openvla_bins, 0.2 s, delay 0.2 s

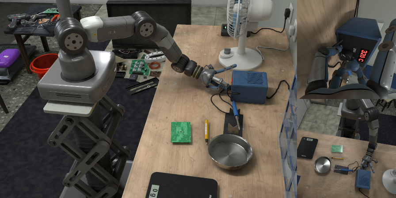R 338 -49 1412, 86 48 -17, -11 -15 -98, 36, tips 0 -25 123, 101 0 104, 0 25 123, 17 0 79. Camera 902, -7 -78 -62

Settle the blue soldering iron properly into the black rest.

107 119 120 150 138 130 74 128 128 128 128 128 128 128 128 128 128 128 128
